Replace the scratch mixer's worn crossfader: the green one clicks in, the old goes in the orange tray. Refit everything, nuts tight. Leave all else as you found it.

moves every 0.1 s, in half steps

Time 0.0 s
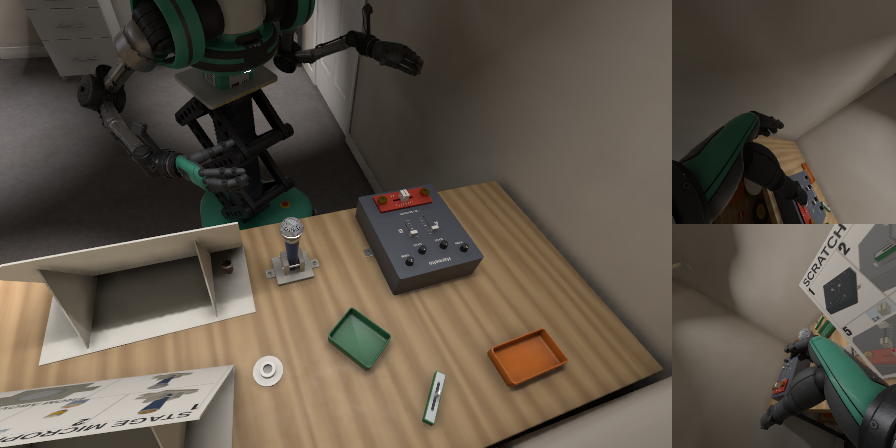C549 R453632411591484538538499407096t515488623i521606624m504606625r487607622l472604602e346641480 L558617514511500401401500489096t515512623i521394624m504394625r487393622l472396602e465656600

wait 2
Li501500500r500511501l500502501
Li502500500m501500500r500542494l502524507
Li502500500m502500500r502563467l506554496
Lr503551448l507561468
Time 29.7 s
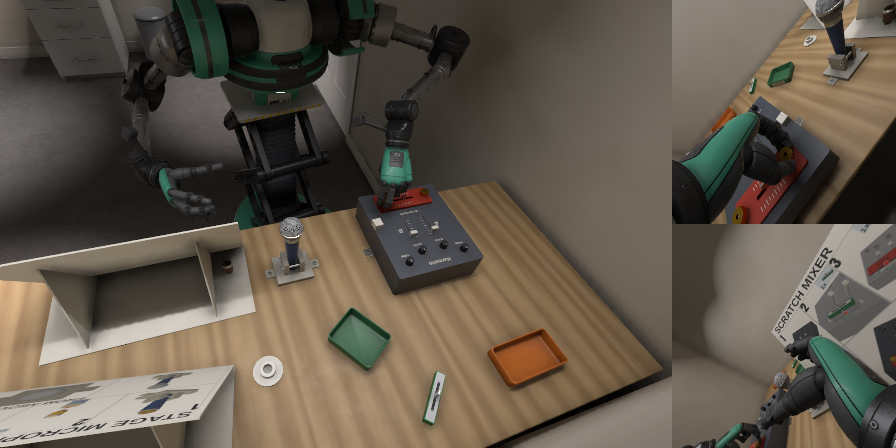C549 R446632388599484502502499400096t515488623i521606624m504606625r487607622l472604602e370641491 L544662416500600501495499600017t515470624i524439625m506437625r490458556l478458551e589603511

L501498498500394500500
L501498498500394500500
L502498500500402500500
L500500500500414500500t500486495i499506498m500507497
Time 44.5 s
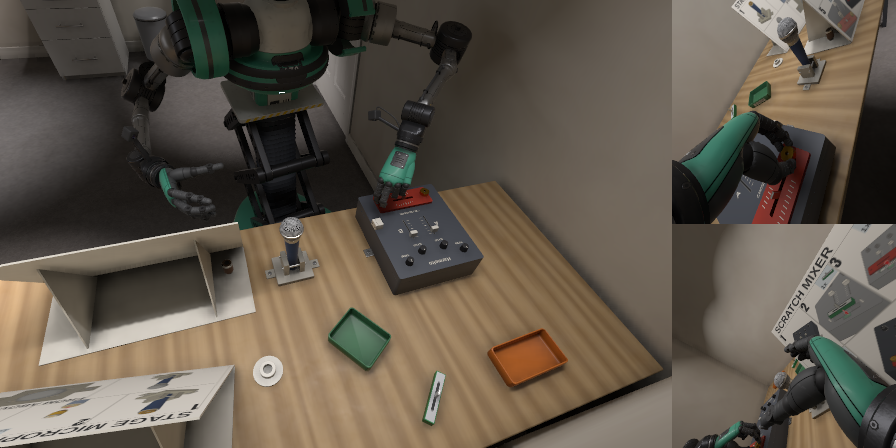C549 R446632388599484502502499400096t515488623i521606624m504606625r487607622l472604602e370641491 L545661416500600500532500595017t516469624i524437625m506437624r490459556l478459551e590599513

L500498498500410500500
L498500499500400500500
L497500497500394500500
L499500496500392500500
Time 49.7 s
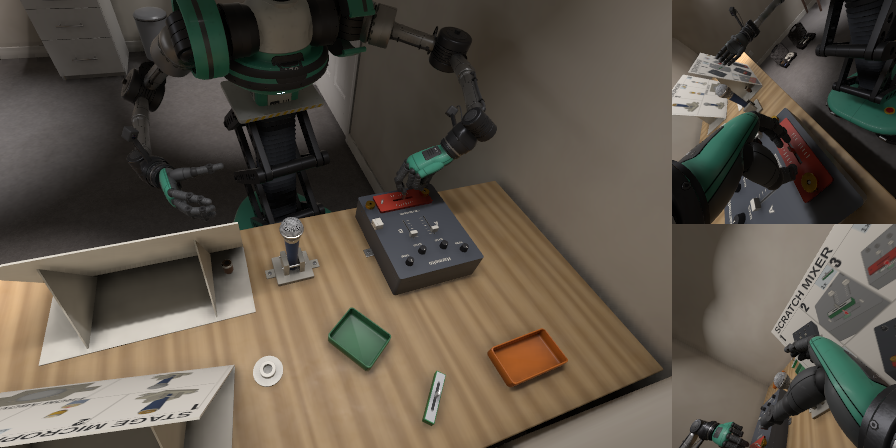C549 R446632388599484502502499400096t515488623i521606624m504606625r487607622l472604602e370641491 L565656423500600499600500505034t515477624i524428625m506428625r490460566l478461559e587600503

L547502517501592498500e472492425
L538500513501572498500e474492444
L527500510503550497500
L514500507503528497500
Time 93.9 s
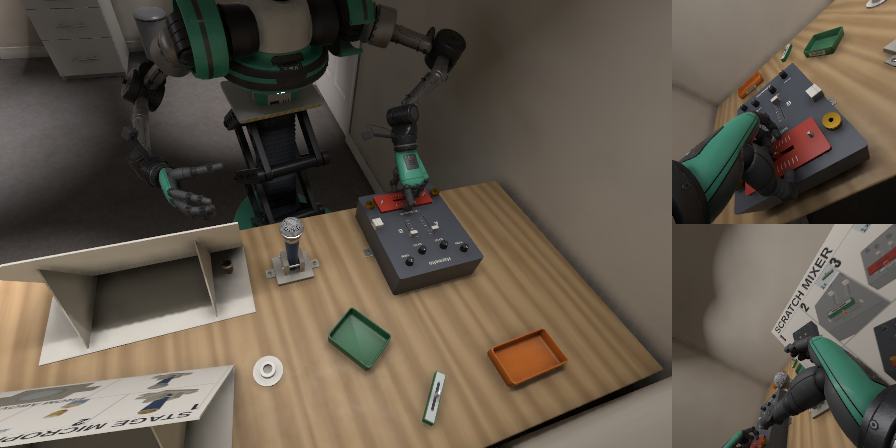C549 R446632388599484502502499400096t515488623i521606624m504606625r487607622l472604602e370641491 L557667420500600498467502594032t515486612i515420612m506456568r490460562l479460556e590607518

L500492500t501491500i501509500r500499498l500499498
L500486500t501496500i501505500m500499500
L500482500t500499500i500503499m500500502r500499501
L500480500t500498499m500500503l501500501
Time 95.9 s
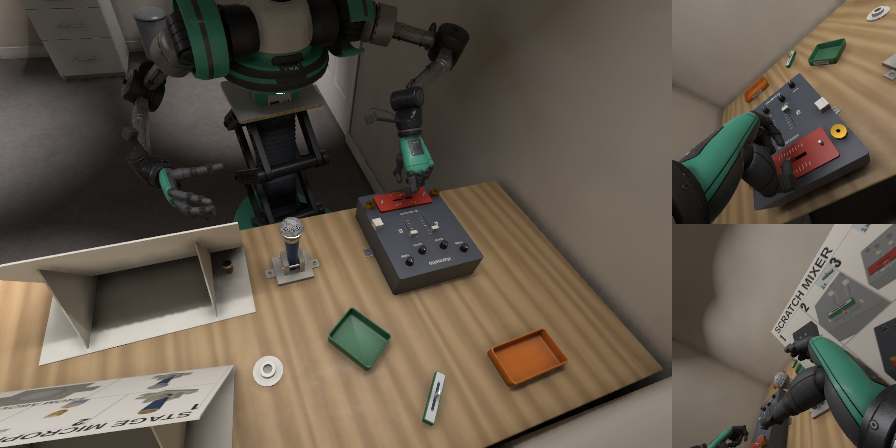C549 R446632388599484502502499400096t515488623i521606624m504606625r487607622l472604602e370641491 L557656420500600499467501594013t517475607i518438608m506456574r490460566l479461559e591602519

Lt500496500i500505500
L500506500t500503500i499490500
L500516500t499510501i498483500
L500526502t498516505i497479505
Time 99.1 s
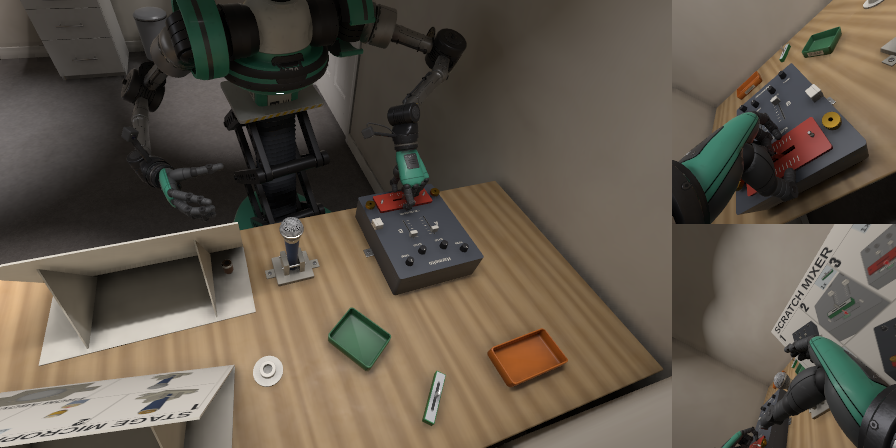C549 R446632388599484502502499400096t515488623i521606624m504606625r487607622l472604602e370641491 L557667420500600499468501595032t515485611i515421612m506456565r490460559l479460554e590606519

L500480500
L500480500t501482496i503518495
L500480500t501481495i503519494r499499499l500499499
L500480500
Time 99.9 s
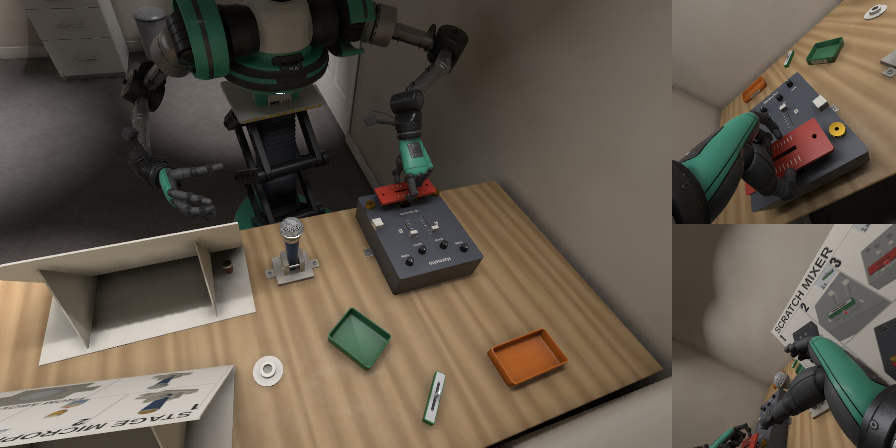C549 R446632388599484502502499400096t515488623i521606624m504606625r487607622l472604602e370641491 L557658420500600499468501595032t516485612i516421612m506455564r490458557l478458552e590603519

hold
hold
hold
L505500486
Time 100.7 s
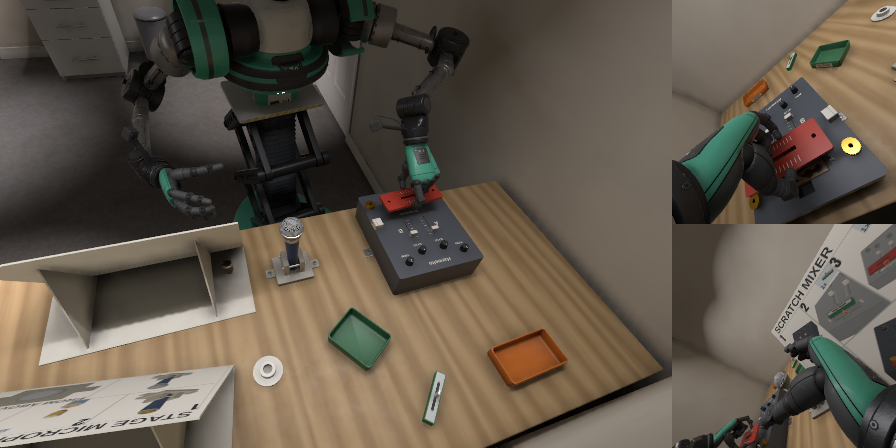C549 R446632388599484502502499400096t515488623i521606624m504606625r487607622l472604602e370641491 L560657412500600500468500595032t516485612i515421612m506455563r490458556l478458552e590603513

L516500463
L514506464
L513514468
L507526480
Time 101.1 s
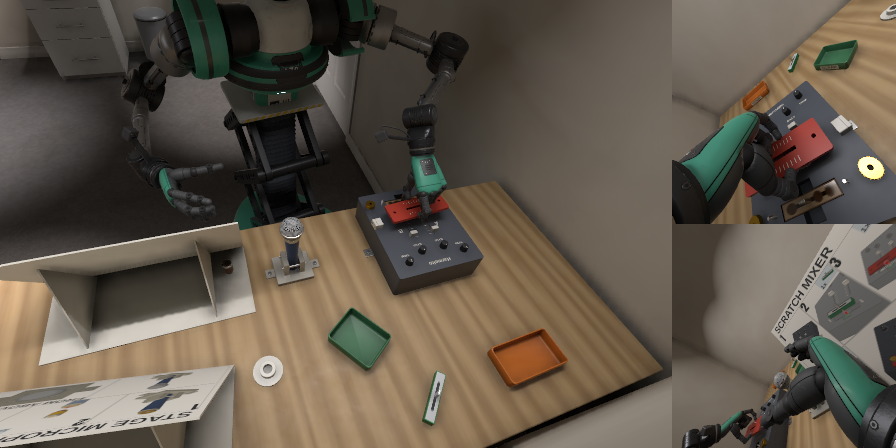C549 R446632388599484502502499400096t515488623i521606624m504606625r487607622l472604602e370641491 L563659405500600500468500595032t516485612i515421612m506455563r490458556l478458552e588605508

L504534491
L500530498
L500522500
L500518502e500500500
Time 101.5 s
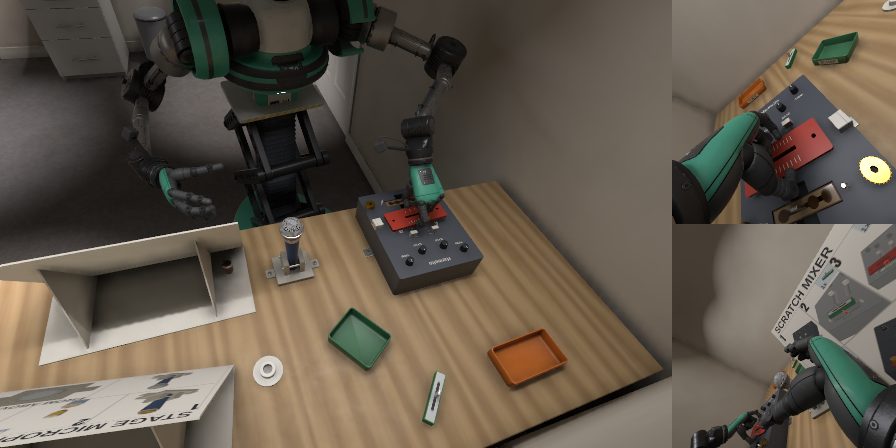C549 R446632388599484502502499400096t515488623i521606624m504606625r487607622l472604602e370641491 L563666404500600500468501595032t516485612i515421612m506455563r490458556l478458552e587607507

L500516500t500483496i503517495
L500508500t500494499i501506499
Lt500501501i500500501
Lt500502503i499499503
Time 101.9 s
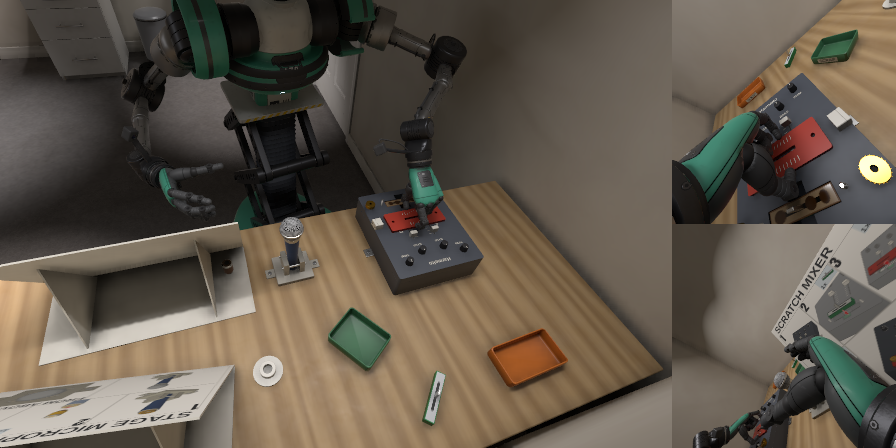C549 R446632388599484502502499400096t515488623i521606624m504606625r487607622l472604602e370641491 L563667404500600499468501595032t516485612i515421613m506455563r490458556l478458552e587607506

Lt500503504i499498504
Li500498503
Lt499501502
Li501501501
hold
Lt500500501
hold
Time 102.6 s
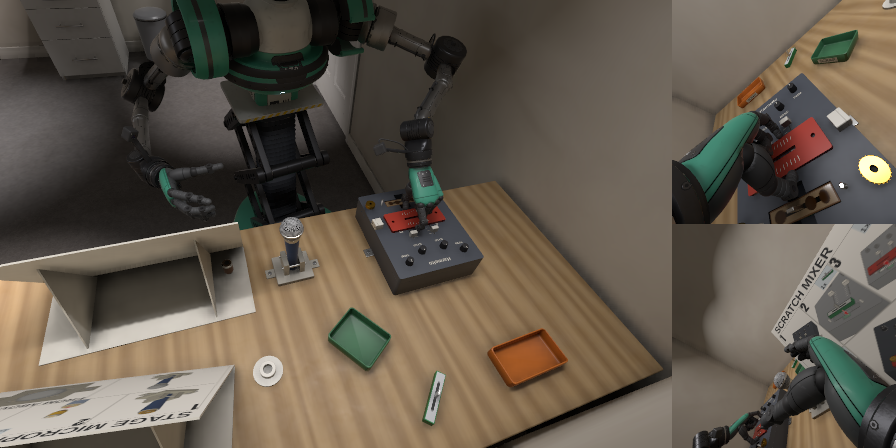C549 R446632388599484502502499400096t515488623i521606624m504606625r487607622l472604602e370641491 L563667404500600499468501595036t516488616i515418617m506455563r490458556l478458552e587607506

L500500502
L500488502i500502500
L500474502t501500500
L500464500m500500501r500500501
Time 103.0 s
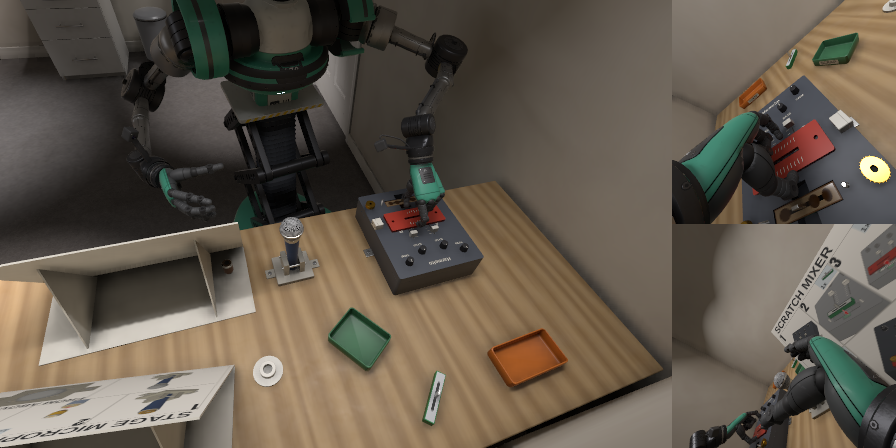C549 R446632388599484502502499400096t515488623i521606624m504606625r487607622l472604602e370641491 L563663404500600499468501595036t516488616i515419617m506455563r490458556l478458552e588606507

L500460500t500501499i500498499m500501505r500501504l500502504
L500462500t499502499m500500506l500501503
L500468500t499502499i500497499m500500506r500503504l501503504
L500482500t499502500i500498500m500500505r500501505l501502503
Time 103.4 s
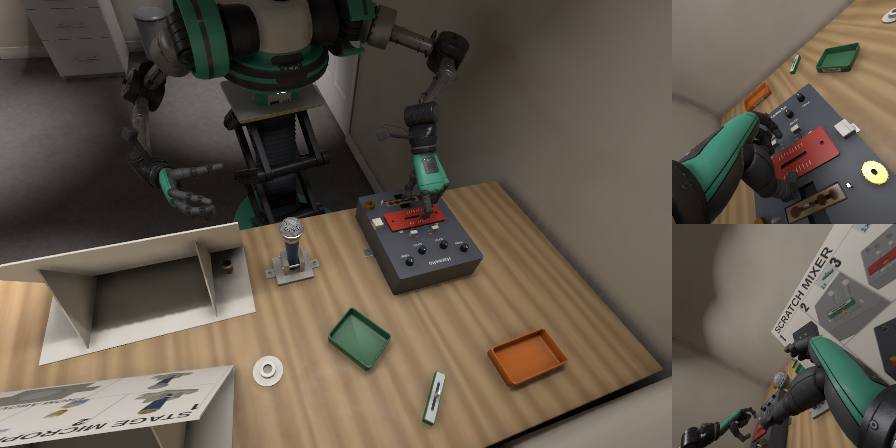C549 R446632388599484502502499400096t515488623i521606624m504606625r487607622l472604602e370641491 L563656404500600499468501595038t515489615i515417616m506455570r490460561l479461556e588604507

Lm500501505l501501503
L498498500r500499503
Lr500500502l500500501
Ll500500501
Lt500502502i499497503
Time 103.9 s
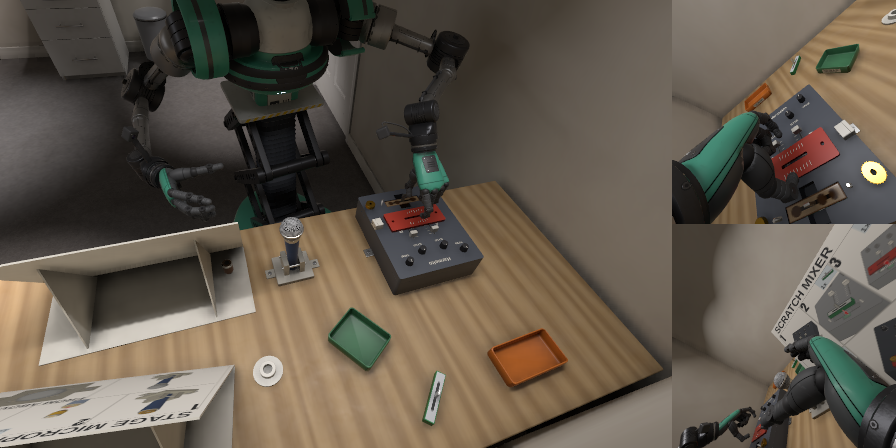C549 R446632388599484502502499400096t515488623i521606624m504606625r487607622l472604602e370641491 L563656404500600499468501595040t515491616i515416616m506456574r490460566l479462558e588604507

Lt502508506i499490507
Lt502515508i500487508
Lt499517505i501486505l500500501
Lt500512502i501489501
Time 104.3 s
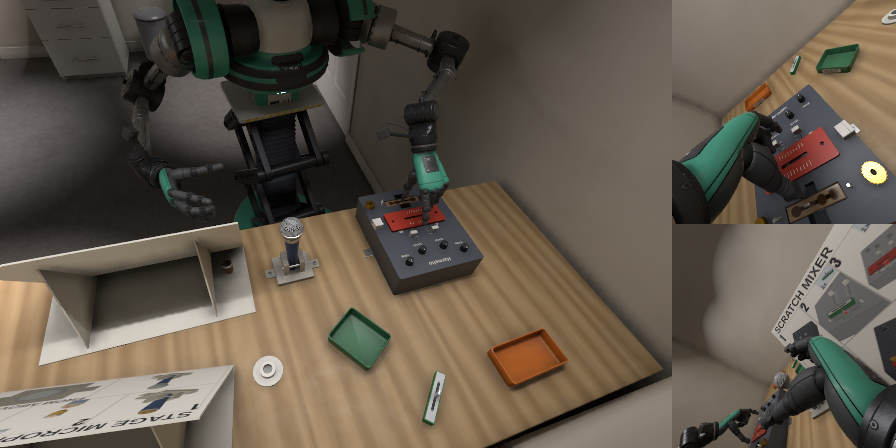C549 R446632388599484502502499400096t515488623i521606624m504606625r487607622l472604602e370641491 L563656404500600499468501595066t516508624i515398625m506456574r490460566l479462559e588604507

Lt499507499
hold
hold
hold
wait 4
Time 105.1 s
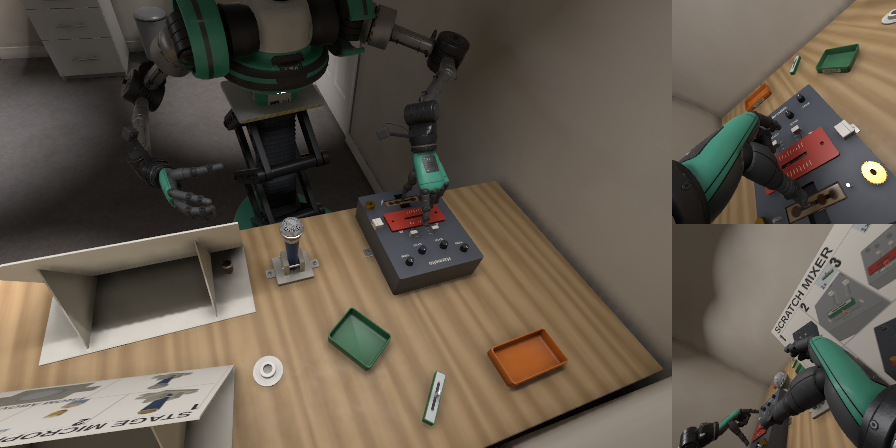C549 R446632388599484502502499400096t515488623i521606624m504606625r487607622l472604602e370641491 L563656404500600499468501595072t515513623i515395624m506456574r490460566l478462560e588604507

hold
hold
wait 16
L493494498502500493500
L485488495505500485500t500494502i500508502
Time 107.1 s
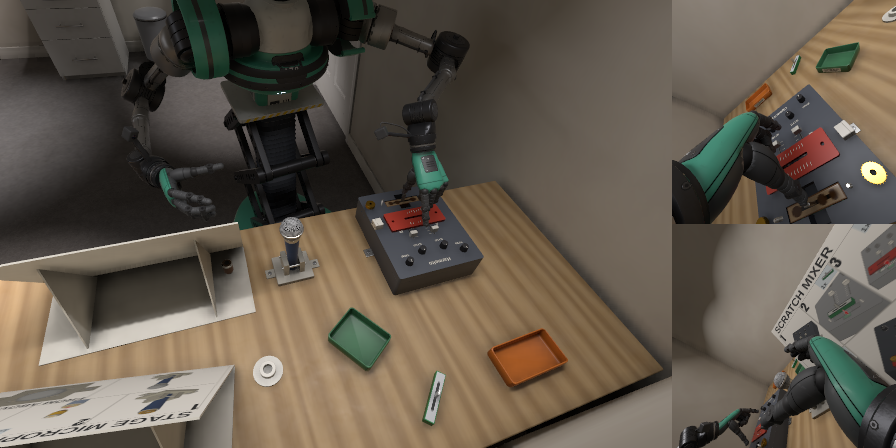C549 R446632388599484502502499400096t515488623i521606624m504606625r487607622l472604602e370641491 L562655404504600500468501595072t515512623i515395624m506456574r490460566l478462560e588603506

L467492490511500471500t500488502i500514502
L455498486517498459500t500486501i500516501e472486418
L448500482517498453500t500490500i500512500
L446502482519498450500t500492499i500511500
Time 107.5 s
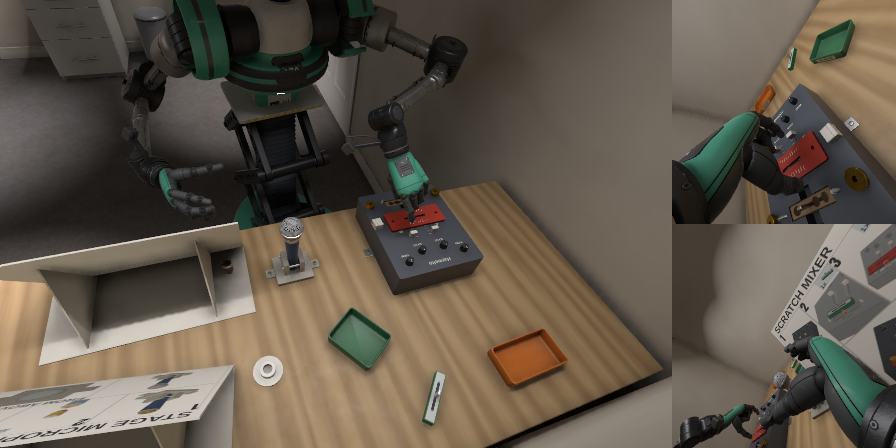C549 R446633388599484502502499400096t515488623i521606624m504606625r487607622l472604602e370641491 L554654401533594511468500595047t515497625i515413625m506456574r490460566l478462560e582601491

L447504484518498448500t500489500i500512500
L447504486518498448500t500488500i500512500
L447504486519498450500t500489500i500505500
L449506484519498450500t500491500i500504500e411494421
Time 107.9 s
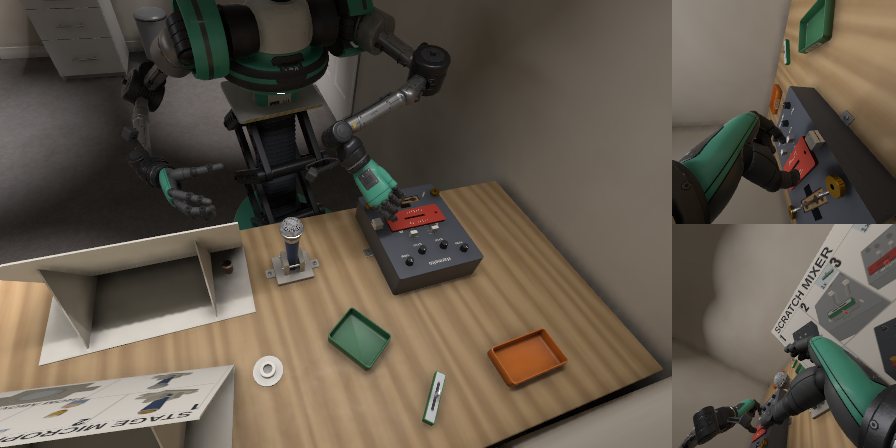C549 R446632388599484502502499400096t515488623i521606624m504606625r487607622l472604602e370641491 L545654398564573523466500594028t515484625i515425626m506456574r490460566l478462560e567600471

L455514486516500457500t500498499i500505499e415498436
L465520490512500464500t500501500i500502500
L478526495507500478500t500498500
L491530498t500494499i500505499m500500499l501499499
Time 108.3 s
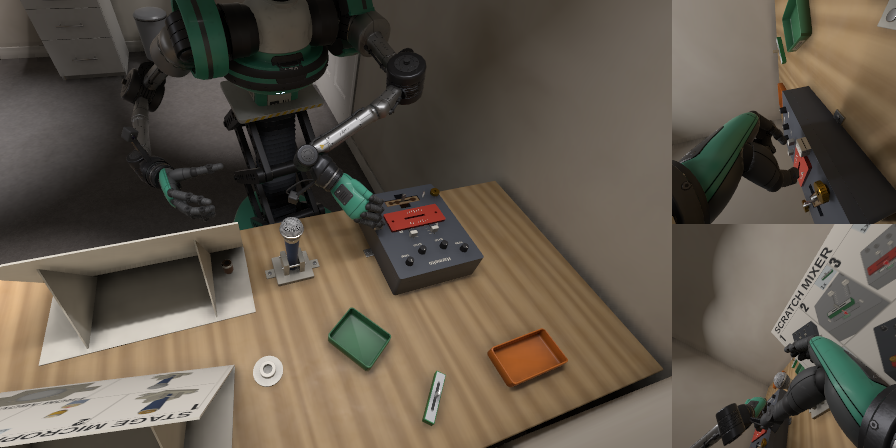C549 R446633388599484502502499400096t515488623i521606624m504606625r487607622l472604602e370641491 L539658397579555528466500594025t515482624i515427625m506456574r490460566l478462560e552602461

L498520500501500498500t500498500i499500500m500500501l500499500
Lt500499500i500499500m500500501
Lm500500501
hold
L502500500
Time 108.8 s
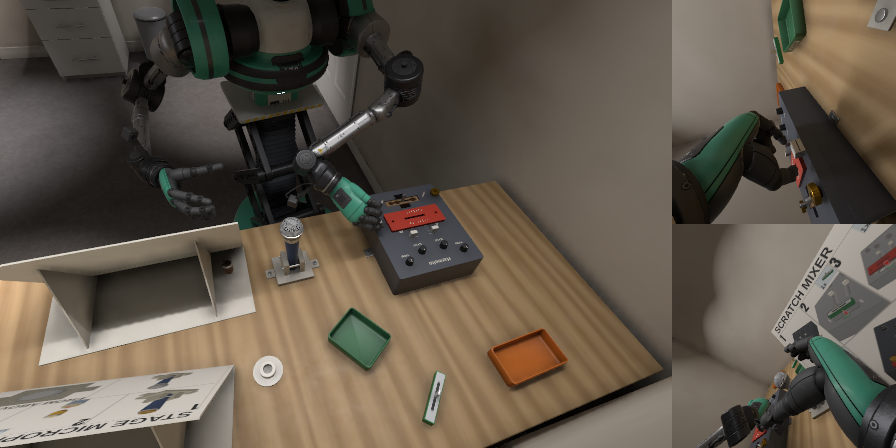C549 R446632388599484502502499400096t515488623i521606624m504606625r487607622l472604602e370641491 L539660397579554529466500594023t515479624i515427625m506457575r490460566l478461560e551603461

L501504498
L499510496
L499514496
L500514498t500497500i500502500
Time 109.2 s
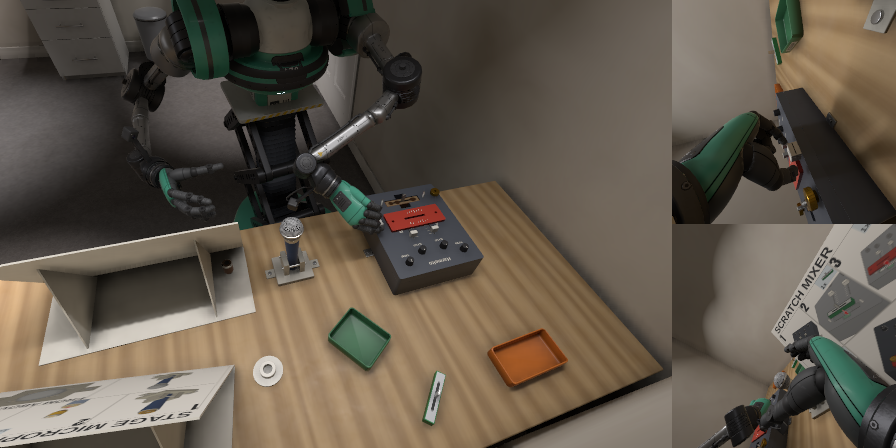C549 R446632388599484502502499400096t515488623i521606624m504606625r487607622l472604602e370641491 L539662396579554529466500594022t515479624i515427625m506457575r490460566l478461560e550604461

L500514500t500495500i500504500
L500514500i500504500
Lt500496500i500504500
Lt500496500i500505500
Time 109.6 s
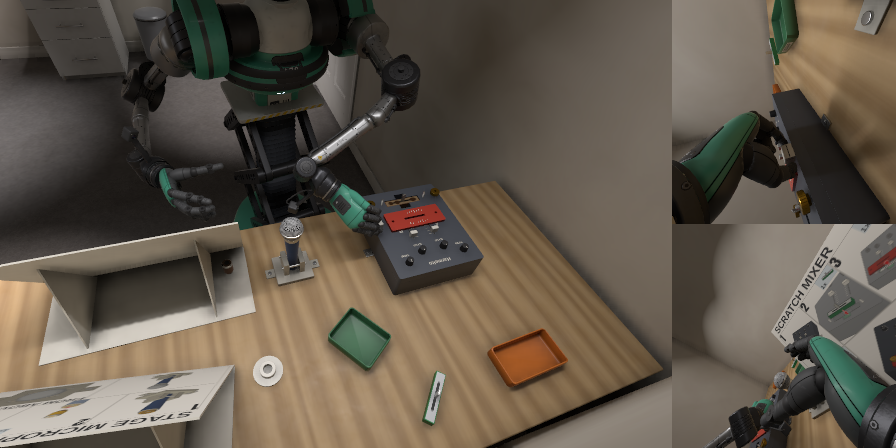C549 R446632388599484502502499400096t515488623i521606624m504606625r487607622l472604602e370641491 L539664396579554529466500594015t515474624i516432625m506457575r490460566l478461560e549606461

L498500500
Lt500496500i500505500
L500500500t500496500i500505500
Lt499500500i500501500
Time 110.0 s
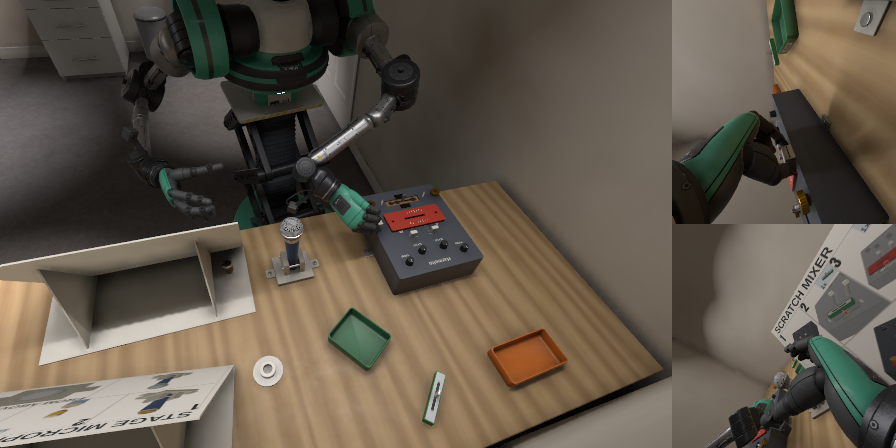C549 R446632388599484502502499400096t515488623i521606624m504606625r487607622l472604602e370641491 L539665396579554529466500594011t515471625i515435626m506457575r490460566l478461560e549606461

Lt501494498i501507498m500500498r500500499l501500499
Lt501487496i502513496m500500497r500500497l501500497
Lt502483495i502516495m500500497
Lm500500497r500500497l501500497
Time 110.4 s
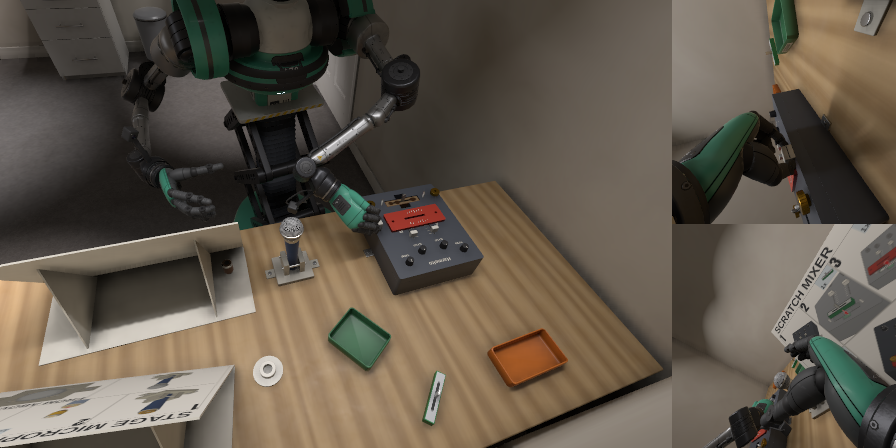C549 R446632388599484502502499400096t515488623i521606624m504606625r487607622l472604602e370641491 L539665396579554529466500594009t515470624i515437625m506456572r490460563l479461557e549606461

L500496500t501483495i502517494m500500497r500500497l501500498
L500484500m500500497l500500498
L500470502499500502500m500500497r500500497l500500498
L502464501495500514500
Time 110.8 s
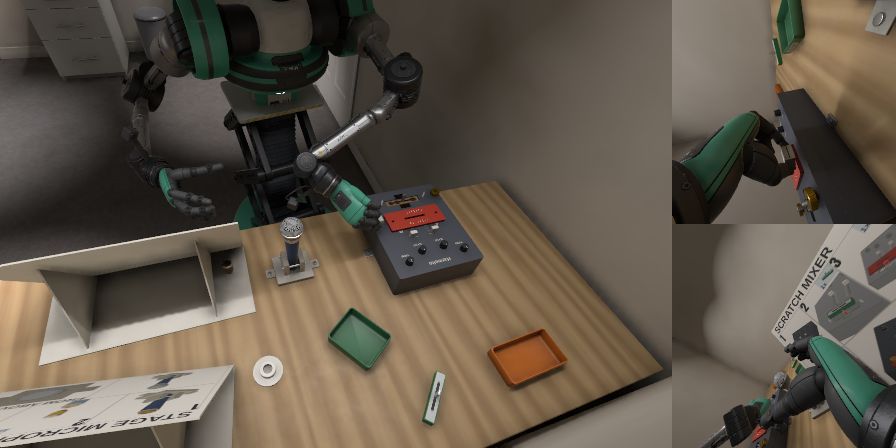C549 R446632388599484502502499400096t515488623i521606624m504606625r487607622l472604602e370641491 L539661396578556528466500594009t515470624i515437625m507456568r490460560l479460554e550604461

L505468503492500525500t502483495i503516495m500500497r500499497l500499498
L509478502487500538500e555486530
L511488503483500547500m500500497l500499498e566494542
L513492503480500552500e568502552
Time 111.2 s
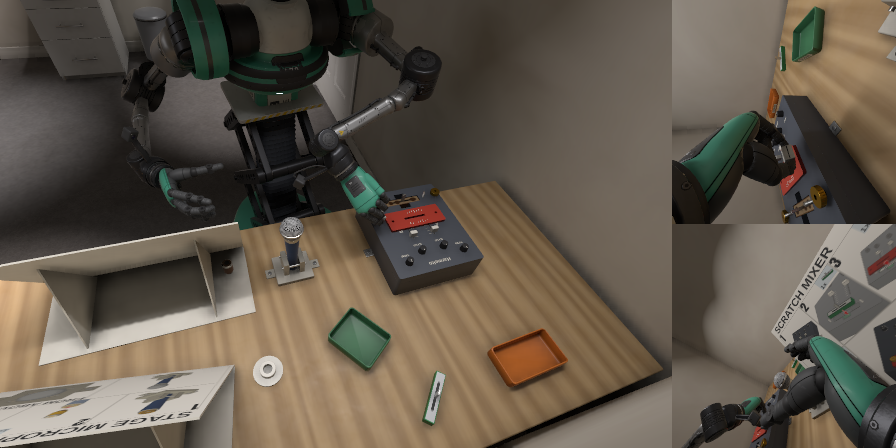C549 R446633388599484502502499400096t515488623i521606624m504606625r487607622l472604602e370641491 L540658396558579521466500594009t515470624i516437625m507456565r490459558l478459552e561602467

L512494505480500552500m500499498r500499499l500499499
L514492505482500552500
L514496505482500552500
L513496503480500552500m500500499r499499499
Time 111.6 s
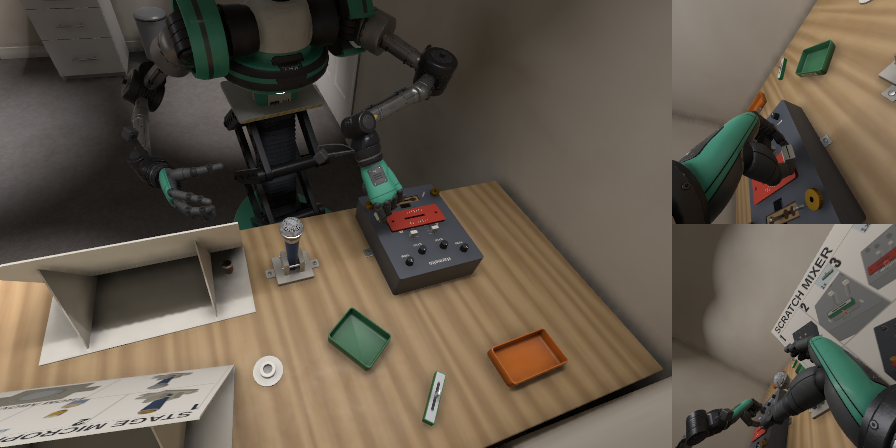C549 R446632388599484502502499400096t515488623i521606624m504606625r487607622l472604602e370641491 L541657397523597508466500594009t515470624i516437625m507455563r490459557l478458551e574605480

L514498505480500552500
L514498505482500552500e540516573
L514500505482500554500e534514572
L514500505480500554500
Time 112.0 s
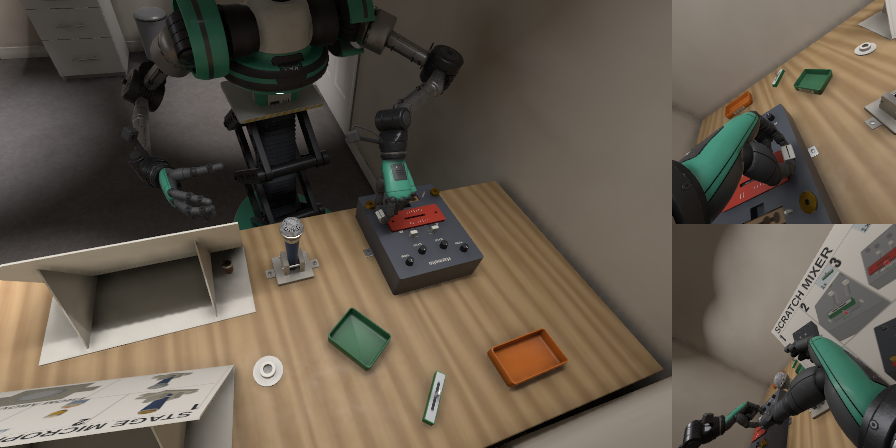C549 R446632388599484502502499400096t515488623i521606624m504606625r487607622l472604602e370641491 L542657397484599495466500594009t515470624i516437625m507455563r490458556l478458551e583609495

L514502505480500552500
L514504505481502550500
L512508505484502545500
L509518502489500529500
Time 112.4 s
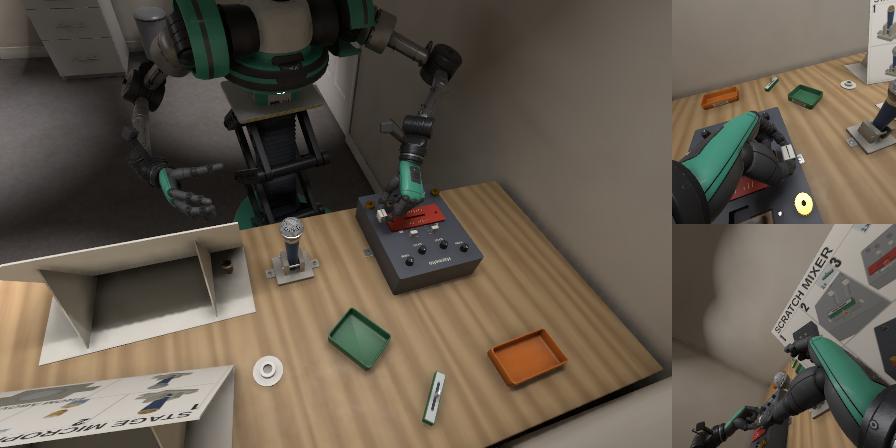C549 R446632388599484502502499400096t515488623i521606624m504606625r487607622l472604602e370641491 L543658398452586483466500594009t515470624i516437625m507455563r490458556l478458551e586613508

L504526501494498516500
L500520500
hold
hold
hold
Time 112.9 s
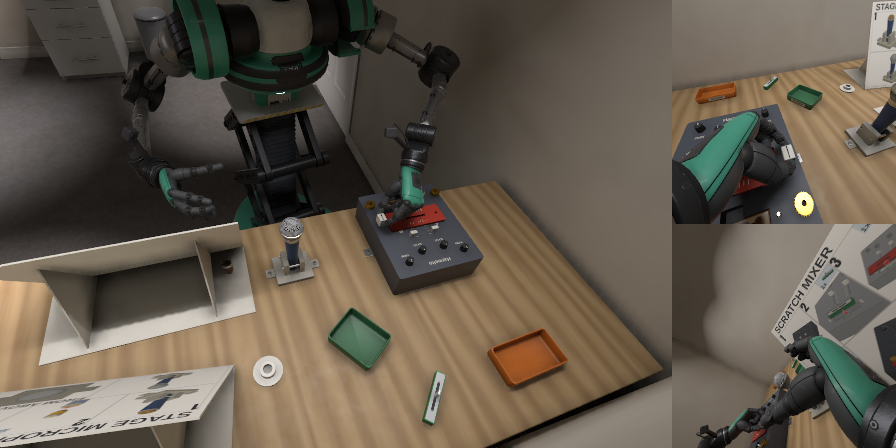C549 R446632388599484502502499400096t515488623i521606624m504606625r487607622l472604602e370641491 L543661397449584481466500594009t515470624i516437625m507455563r490458556l478458551e586615510

L500506500
L500512500
L498514500
L498512500
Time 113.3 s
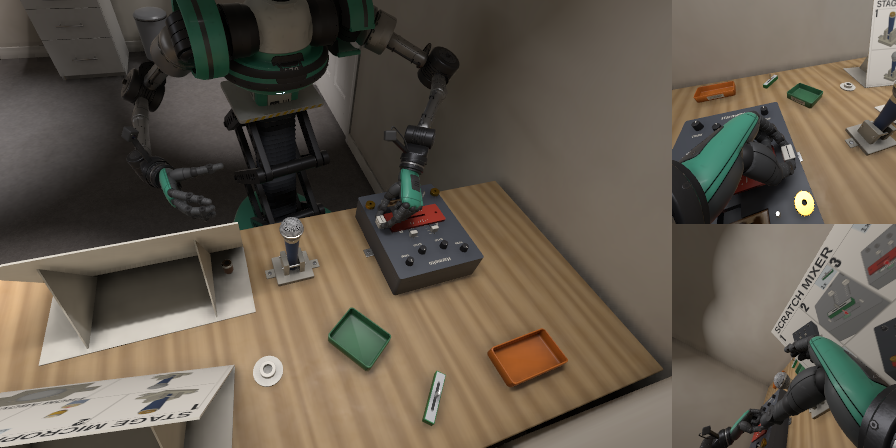C549 R446632388599484502502499400096t515488623i521606624m504606625r487607622l472604602e370641491 L543663397449584481466500594009t515470624i516437625m507455563r490458556l478458551e586616510

L500510500t503483495r500499499
L500508500t502487496i501512496
L500506500t500496499i500504499r500499500
Lt499501500i500499500r500501500
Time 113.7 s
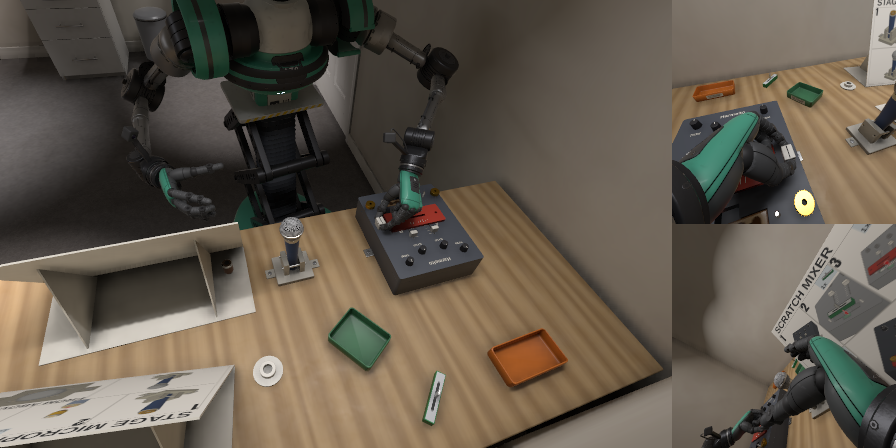C549 R446632388599484502502499400096t515488623i521606624m504606625r487607622l472604602e370641491 L543664397449584481466500594010t516471624i516436625m507455563r490457556l478458551e586617510

Lt499501500
Lt499502500i500498500
Lt499502500i500498500
Lt499506500i500494500m500500502r500500502l500501501
Lt499509500i500493500m500501506r500501504l500500503
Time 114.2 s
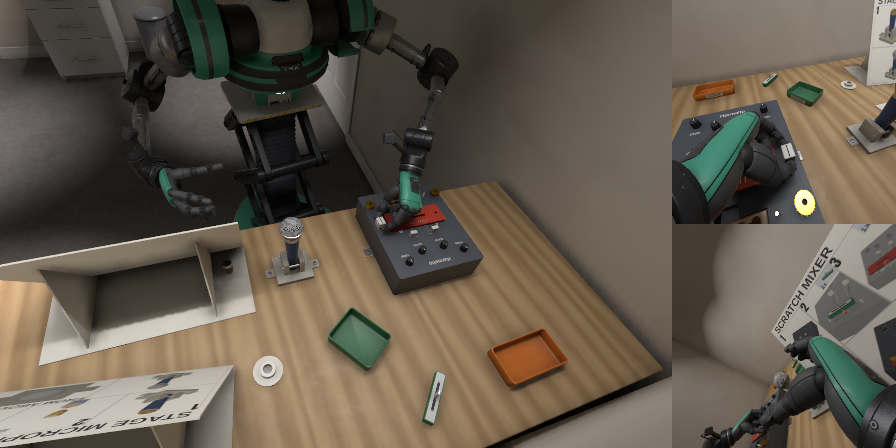C549 R446632388599484502502499400096t515488623i521606624m504606625r487607622l472604602e370641491 L543665397449584481466500594014t515472624i516432626m507455563r490458556l478459551e586617510

Lt499510500l500501504
Lt499509500i499498500m500500506r500501506l501503504
Lm500500506l501502504
Lr500500504l501501504
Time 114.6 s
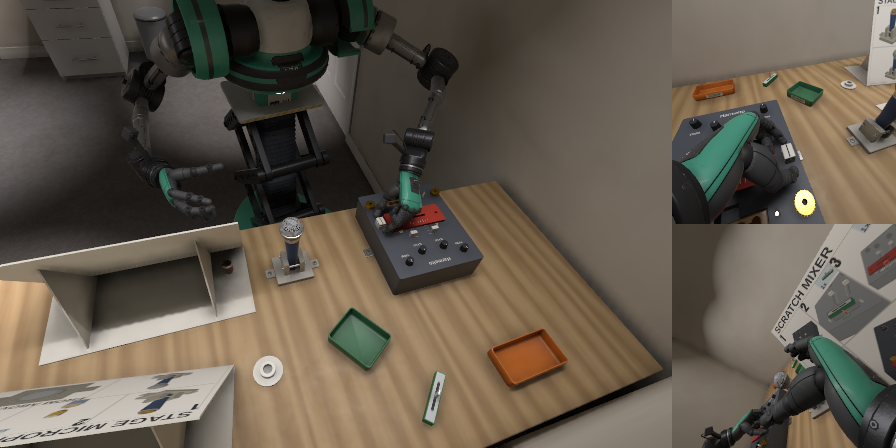C549 R446632388599484502502499400096t515488623i521606624m504606625r487607622l472604602e370641491 L543665397449584481466500594025t516482624i515427626m507456571r490460563l478461557e586617510

Lt499503501r500500502
Lt499500501m499500502r500500502
Lt500495500i501505499m499500500
Lt500488498i501512497m500500497r500500498l500499498
L500500500t499497500i500499500m500500501r500500501l500500501
